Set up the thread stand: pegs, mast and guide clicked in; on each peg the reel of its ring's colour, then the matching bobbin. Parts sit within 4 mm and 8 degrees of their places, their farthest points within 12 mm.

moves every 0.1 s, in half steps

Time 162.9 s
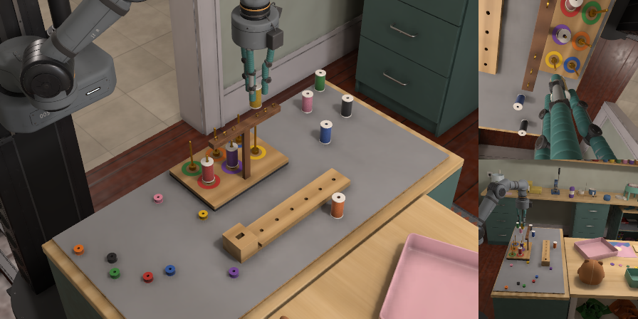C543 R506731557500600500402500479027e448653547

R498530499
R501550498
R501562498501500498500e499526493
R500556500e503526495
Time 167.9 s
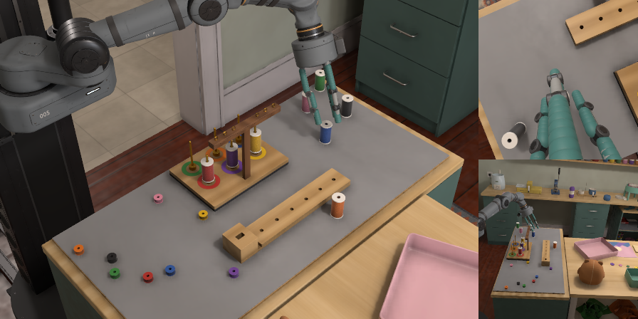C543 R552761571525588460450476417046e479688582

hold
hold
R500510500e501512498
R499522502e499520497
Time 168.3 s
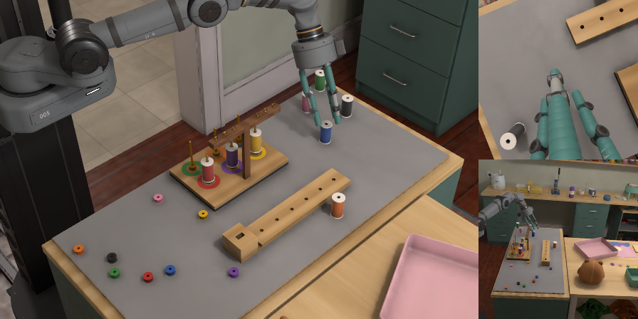C543 R552762571525588460451476416046e479689581

R499538502
R499546502501500498500
R500540500
R500524500500500500483
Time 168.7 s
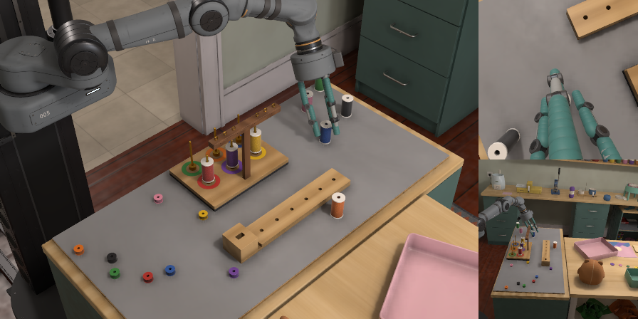C543 R552771571525588460450477416046e479694581

R500512500
R500506500
R500504500
R500502500
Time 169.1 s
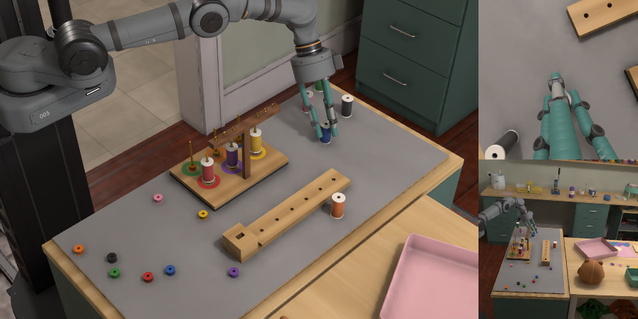C543 R552772571525588460450477416033e479695581

hold
hold
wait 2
R500490500
R494478499500502500500
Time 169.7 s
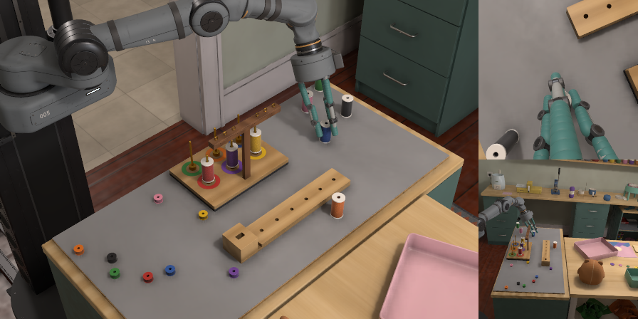C543 R552771571525588460450476416033e479695581

R476464498500508500500
R454456496500512500500
R432452491500518500500
R415452489500524500500
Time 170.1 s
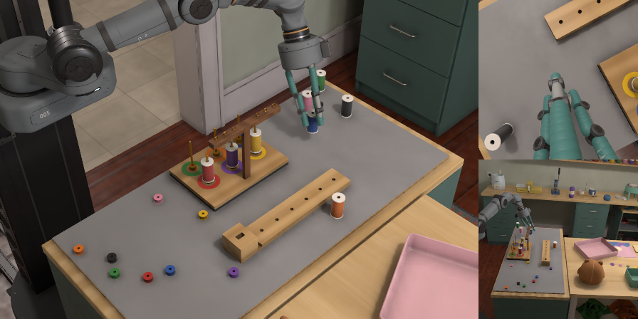C543 R541762570522588458442477422033e473685579

R408454490501526503500
R408454490501526503500
R410454491499526502500
R407454491498526504500
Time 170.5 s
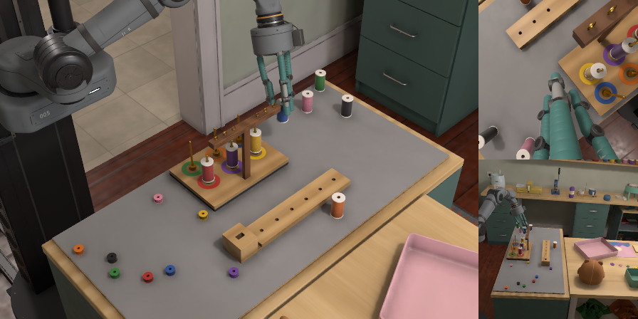C543 R521751568514588455428478434033e462672575

R407454491500526504500
R410456491501526503500
R419460491499524502500
R430464492499520502500e464474487
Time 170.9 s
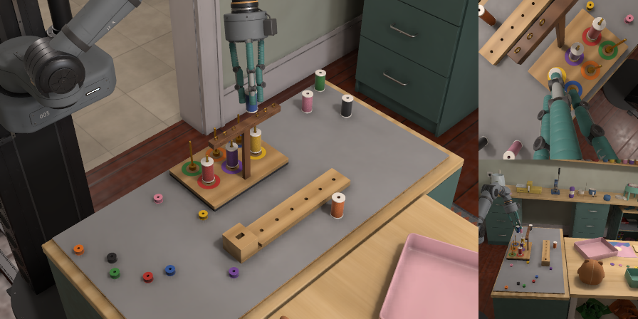C543 R504743566507588454419478446033e451662571

R450474496499514502500
R470484497499510502500
R485494499
hold
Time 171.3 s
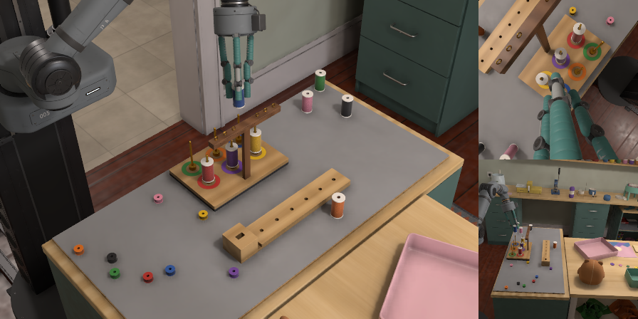C543 R496739566503588453415477452033e446659570

hold
hold
R501510498501500503500
R500520500500500504500
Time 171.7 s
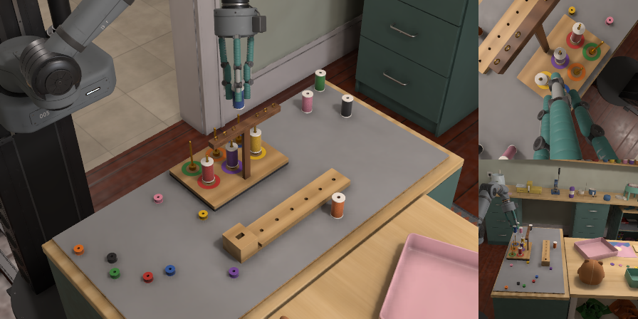C543 R496741565501588453415476452033e447660570

R500530500500500504500
R500532500
R500526500
R500520500
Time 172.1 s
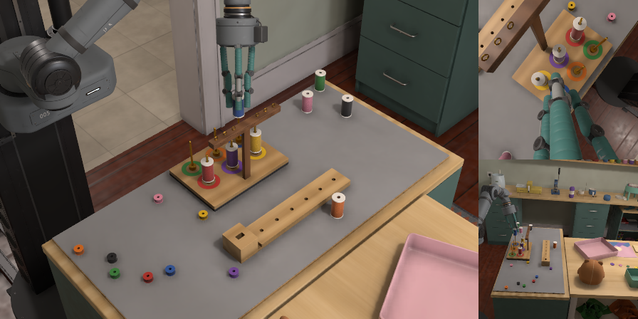C543 R496747565500588453416474452033e449663571

R500526500
R499536502
R500548500
R500554500
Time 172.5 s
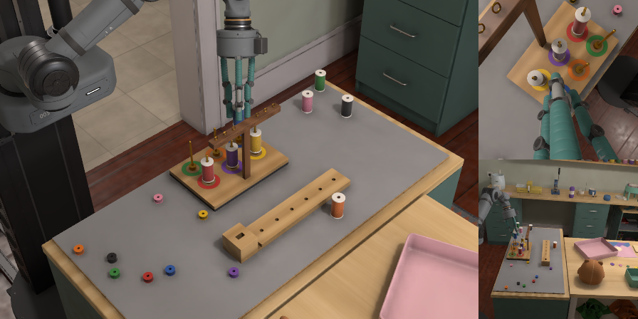C543 R496754566500588453416474452033e450667572

R500552500
R499546502
R500532500
R500520500
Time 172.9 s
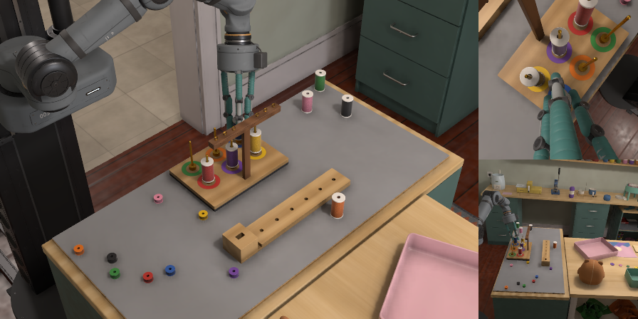C543 R496764565500588453416474452033e452672573

hold
R500502500
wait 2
R500500500500500500510
hold
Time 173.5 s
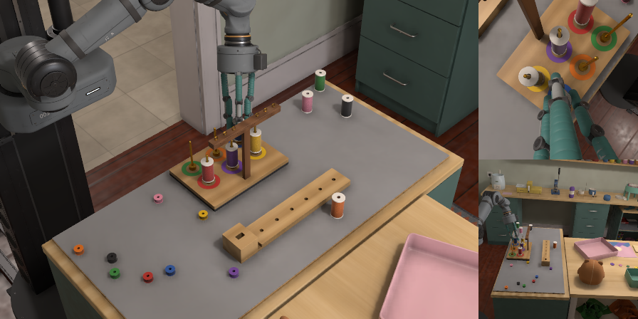C543 R496765566500588453416475452033e452673572

hold
hold
hold
hold
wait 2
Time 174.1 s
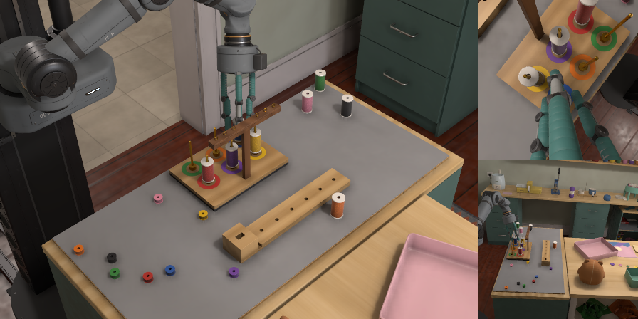C543 R496765566500588453416475452043e452673572

R500488500
R500470500
R500446500
R501428498499500502503
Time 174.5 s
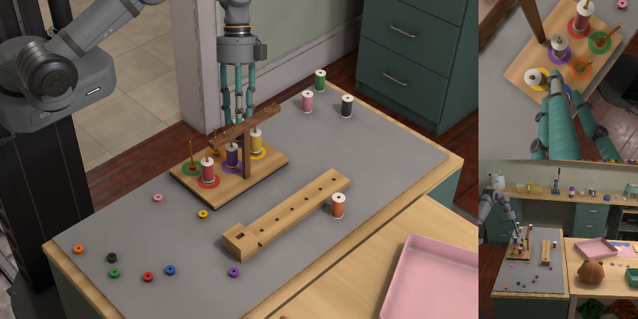C543 R496759566500588453416475452043e450669572

R510416490499498502500
R520416479500496500500
R536418462500492500500
R550422449498488499500
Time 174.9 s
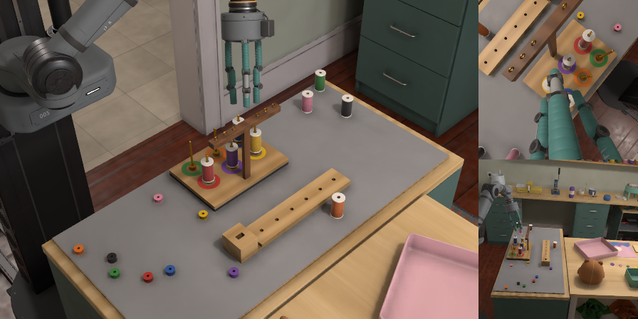C543 R502738559503589454418475448046e449660568

R555426443498486499500
R558432442500484500500
R564454435500484500500
R571484427498482499500
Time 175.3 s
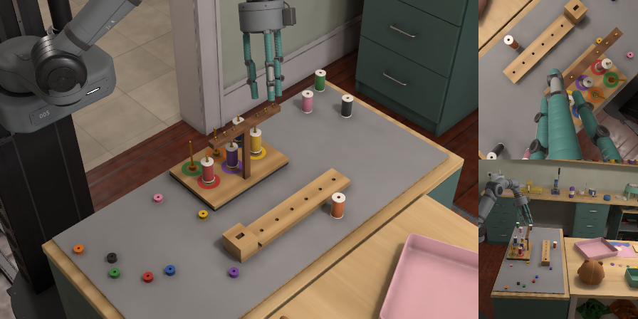C543 R515726546508589455425475438046e453656561

R573518426498482499500
R569544430499482497500e533546463
R564560435499482497500e533552463
R562566435499482497500
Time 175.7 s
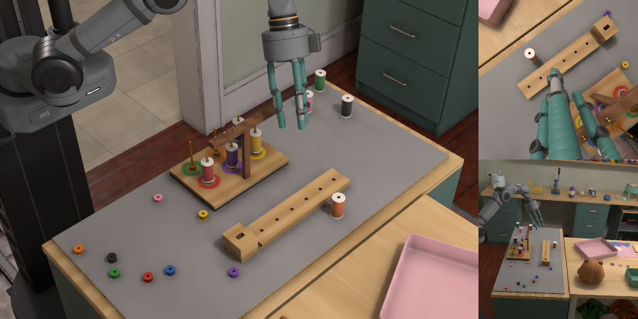C543 R530735530514589456434475429046e461664554

R561568440502482496500
R563570441502484496500
R562570438499484497500
R561570440499484497500
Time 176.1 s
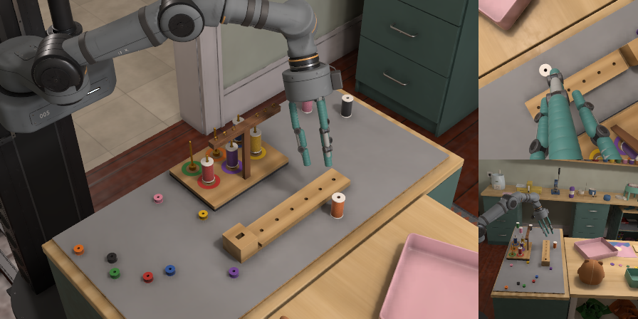C543 R541748518519589457441475423046e469676547

R559564445502484496500
R551558450502486496500
R538542463499488497500
R525526479499492497500
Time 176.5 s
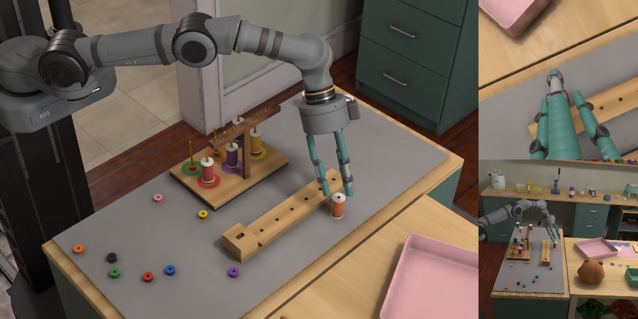C543 R553760507524589460450476417046e476688542

R513512493
hold
hold
hold
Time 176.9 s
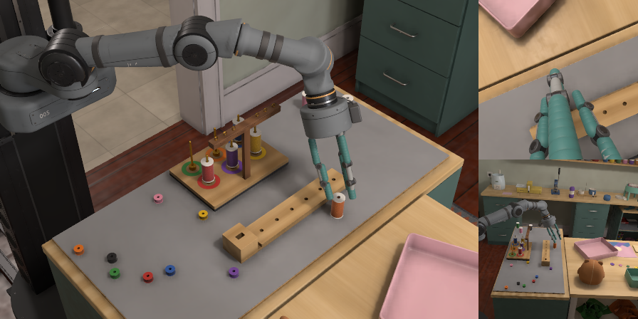C543 R553761506525588460450476417046e477690541

R502512501
R500524500
R500538500
R500546500
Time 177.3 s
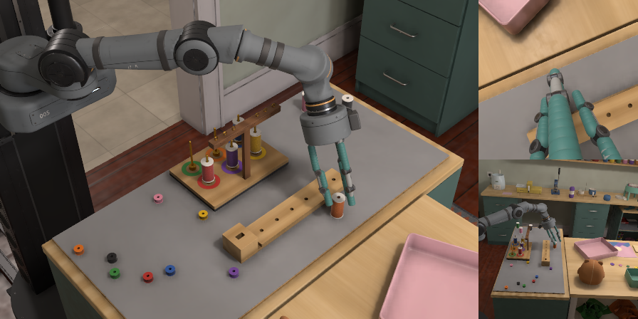C543 R553767506525588460450476417046e477693541

R500540500
R500524500501500498483
R500512500
R500506500
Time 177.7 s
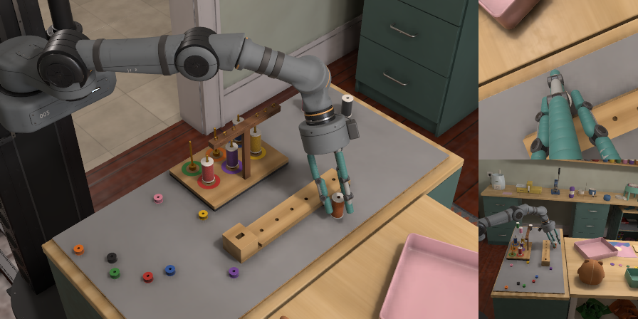C543 R553772506525588460450477417039e477696541

hold
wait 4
R500500500500500500495
hold
hold
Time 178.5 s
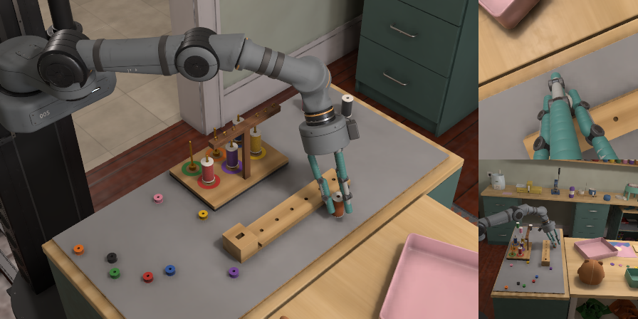C543 R554773506525588461450477416033e477696541

R497488501
R494474503
R480456512500504500500
R463442523500508500500
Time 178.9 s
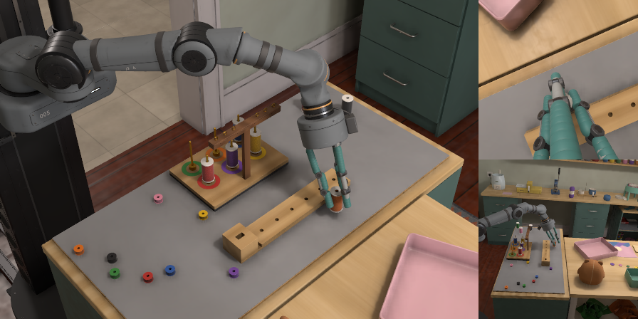C543 R552767507525588460449477417033e475691541

R448432534499512502500e462438512
R439428538501514503500e457438513
R437426541501514503500
R438426540501514503500
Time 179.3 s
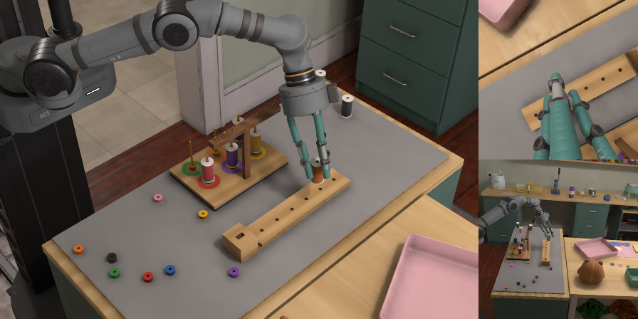C543 R540752516522588458442477422033e465677543

R438426540501514503500
R437428541501514503500
R438428540499514502500
R438426540499514502500
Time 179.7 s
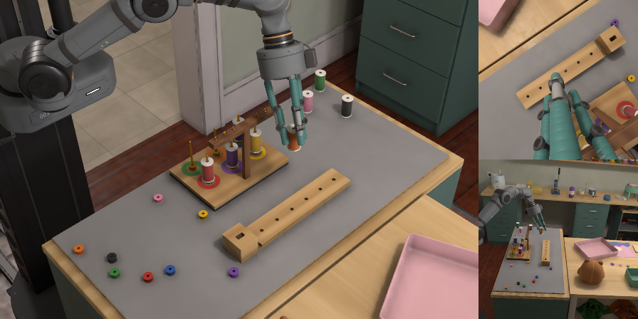C543 R526735524518588456435478428033e455663547

R435426540501516503500
R435432542501516503500
R429448548498516504500
R422470553498518504500
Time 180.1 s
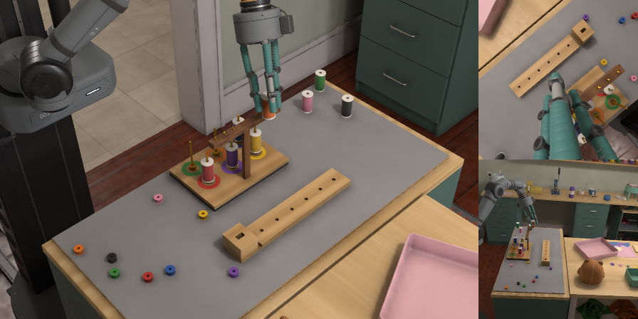C543 R512721534513588455427478435033e445653552

R423504552499518502500
R425534548501516503500
R428556546501516503500
R434564544501516503500
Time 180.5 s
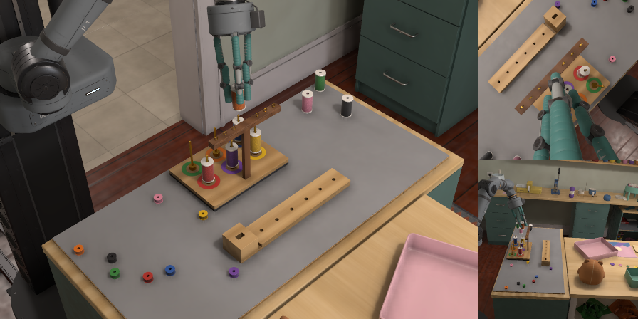C543 R495727544507588453420477445033e437650556

R440562541502514501500
R447554535502510501500
R462538525502508501500e485516510
R476522515
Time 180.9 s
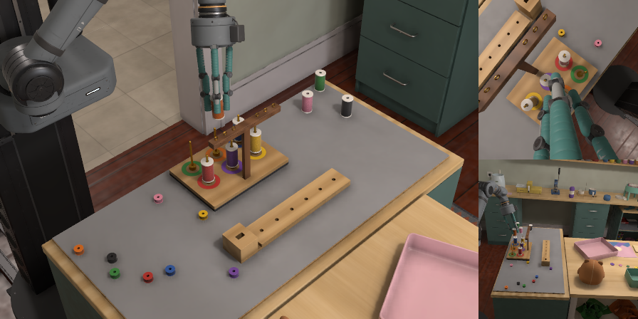C543 R484738552503588452416476452033e434653560

R490510506502502501500
hold
hold
hold
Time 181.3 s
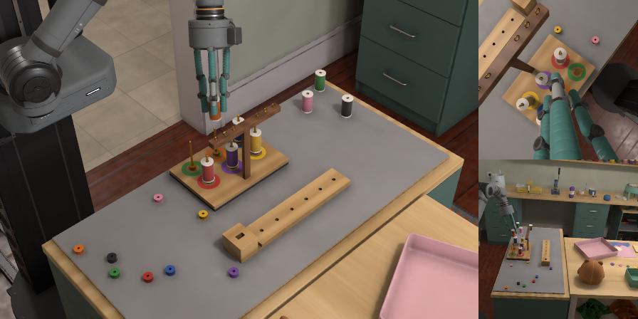C543 R482740553502588453415476452033e433654560

R500510500501500503500
R498520499502500505500
R498530499502500505500
R501534498500500504500
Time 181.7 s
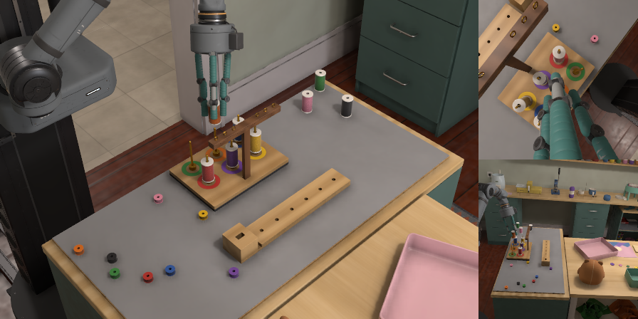C543 R482743553500589454416475452033e435655560

R499528497501500503500
R500522500
R499526502
R500534500
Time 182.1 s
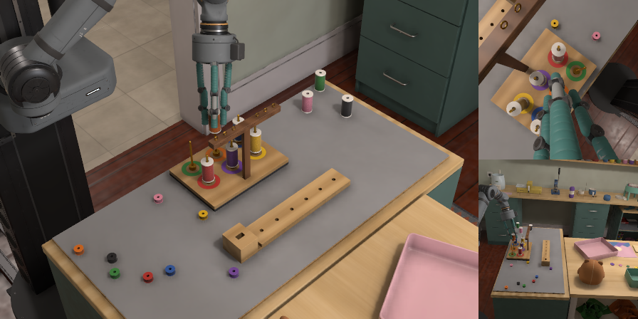C543 R482750553498589454416473452033e437659561

R500546500
R500554500
R500554500
R500548500
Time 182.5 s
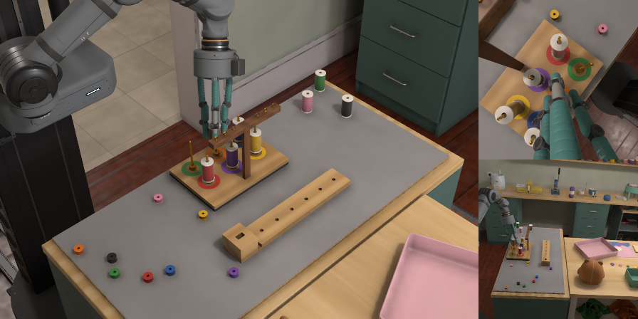C543 R482761552498589454416473452033e440664562

R502534501
R502520501
R500508500
hold
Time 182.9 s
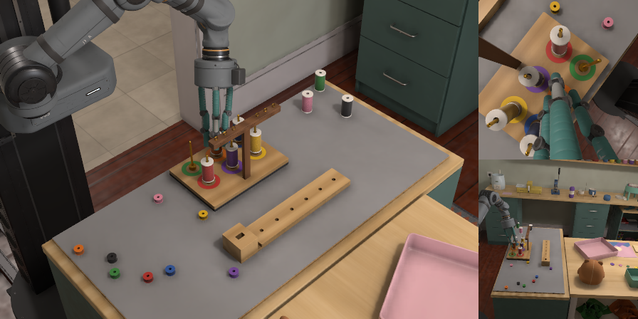C543 R482766553498589454416473452033e441667563

hold
R500500500500500500510
hold
hold
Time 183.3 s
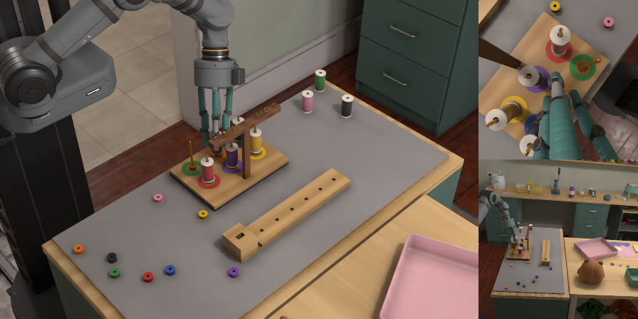C543 R482766553498589454416474452039e441667563

hold
R500500500
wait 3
R500488500
R500474500
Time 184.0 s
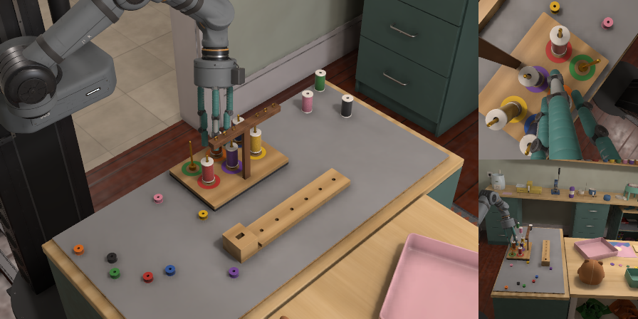C543 R482765553498589454416474452043e441667563

R500452500
R500434500500500500503
R506430506500498500500
R513438514499494502500
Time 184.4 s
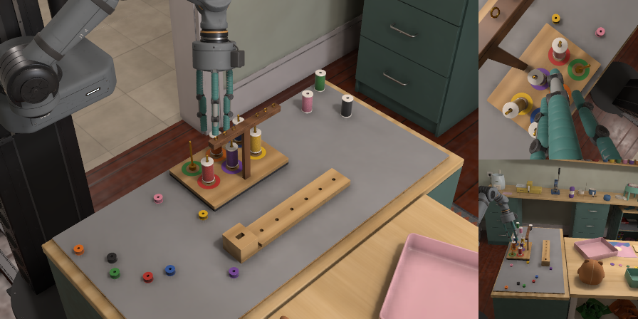C543 R483754553499589455416474451046e438659561

R531464532499486502500
R550490551498478499500
R565506566498470499500
R571514574501466498500
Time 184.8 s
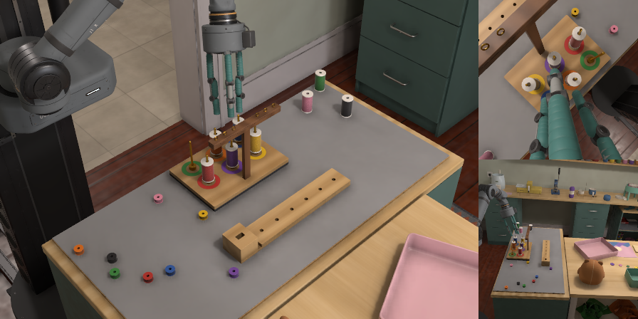C543 R493748563506589455426474439046e442660567

R573516575501464498500e533534545
R573516575499464497500
R573516575502464496500
R575516576502464496500
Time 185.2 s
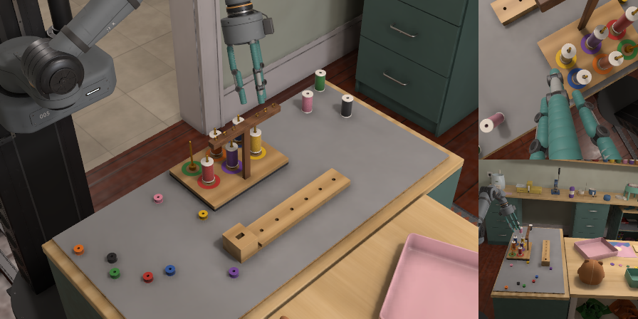C543 R509751580518589458444474421046e450667578

R575516576502464496500
R573516575501462498500
R573516575502462496500
R574518578502464496500
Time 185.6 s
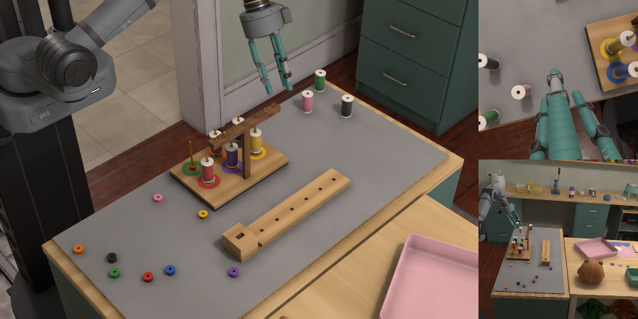C543 R523754594528589464465475410046e458673587

R574516578502464496500
R574516578502464496500
R574516578502464496500
R573516575502464496500
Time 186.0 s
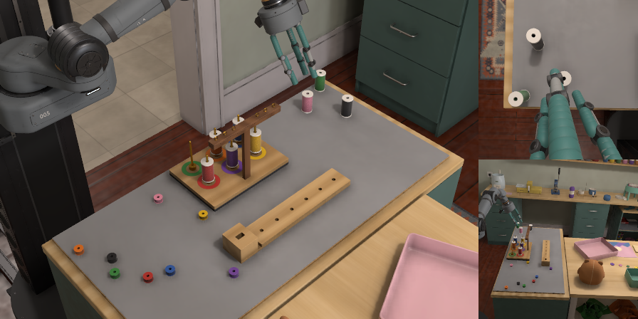C543 R540758613538589475492476403046e466681598

R569514571502466496500
R560512561502470496500
R542508545502478496500
R526506528501486498500
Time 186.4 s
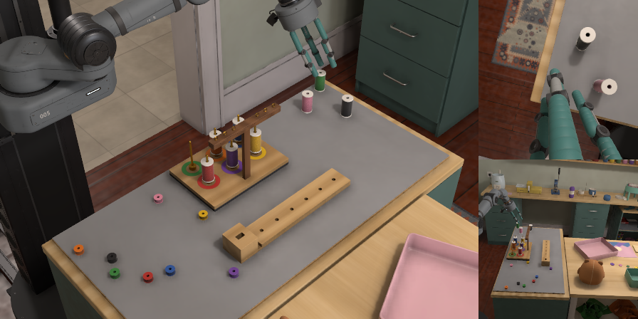C543 R552761626543589483512476404046e472689606

R515502510
hold
hold
hold
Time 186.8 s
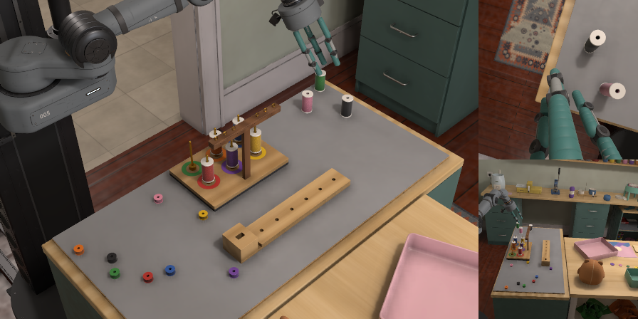C543 R554761628544588485515476404046e472690607

R500510500
R499522502503500499500
R499538502
R498546499
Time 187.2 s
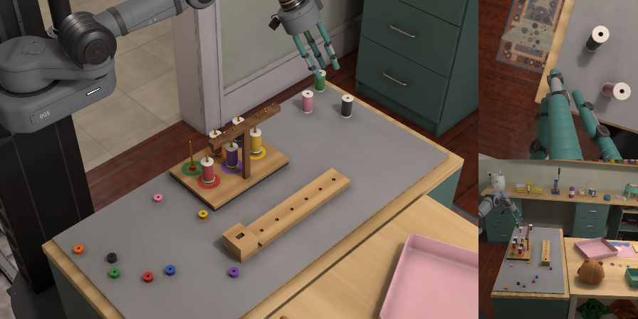C543 R554766628545588486515477404046e473692606

R500538500
R499524502500498500483
R499512502
R498506499500500500500
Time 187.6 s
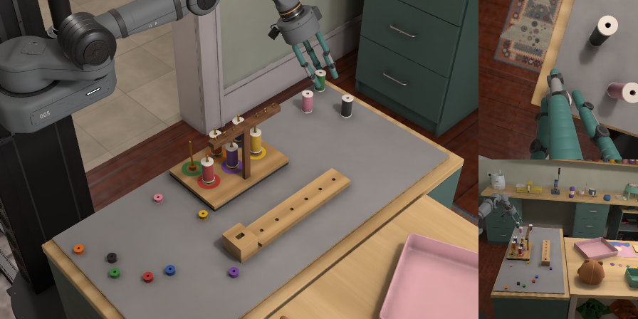C543 R554772628545588486516477404043e473696606

hold
hold
hold
hold
R502500501500500500495
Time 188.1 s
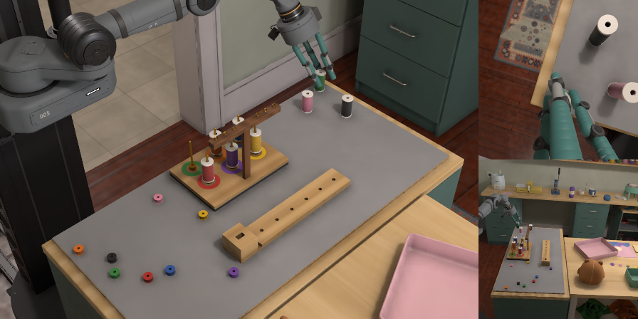C543 R554772628545588486516477404033e473696606

hold
R500500500
hold
hold
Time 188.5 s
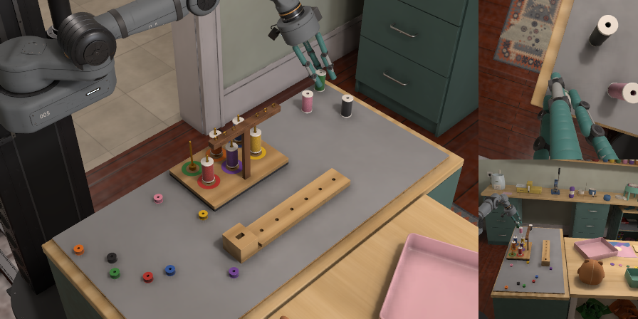C543 R554772628545588486516477404033e473696606

R498488499
R496476495500502500500e497492494
R480462478500508500500e488474480
R464454461500516500500
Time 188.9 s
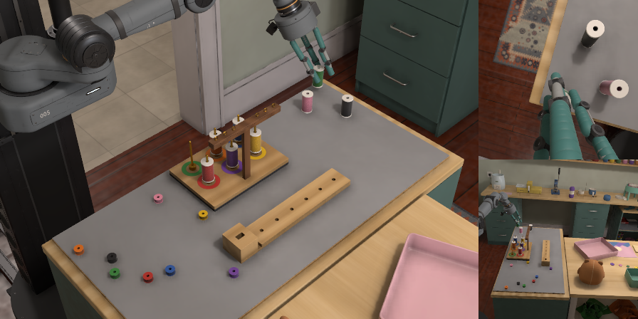C543 R551766625545588484512477403033e471693604

R448450445500522500500
R437452435499526502500
R432458428499528502500
R429464426499530502500
